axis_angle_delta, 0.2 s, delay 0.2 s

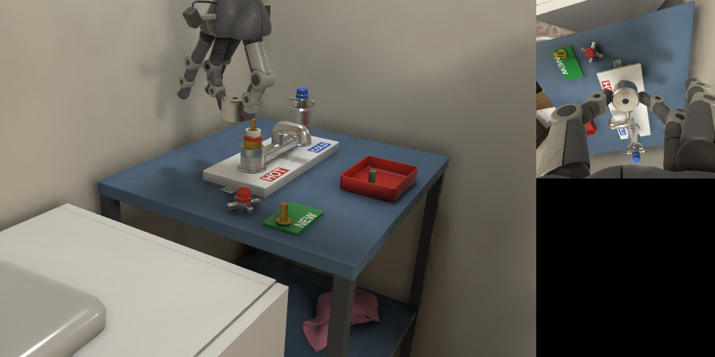R 653 118 147, 1 0 -100, 100 -9 1, 39, tips 0 -32 176, 30 104 172, 0 30 178, -30 104 172. Base. Camera 51 741 369, 59 -71 -38, -75 -66 4

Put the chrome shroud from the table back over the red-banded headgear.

position: -0.8 -3.5 0.6; rotation: -0.04 0.02 1.00 4.5; gripper: 2.5; thumb: 0.0 0.9 -0.2; index: 0.0 -0.5 0.3; middle: 0.0 -1.5 -0.4; ring: 0.0 -0.5 0.3
base: 0.0 0.0 0.0
